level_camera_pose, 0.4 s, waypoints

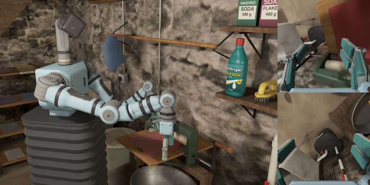R 112 535 966, 0 100 0, 20 0 98, 120. L 115 576 1316, 24 87 -43, -22 48 85, 78. Camera 1662, 0 28 96, 100 0 0
R528634492500600500520500598120 L529644579524587457478548585078

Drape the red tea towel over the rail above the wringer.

L523667602517598495447514583078
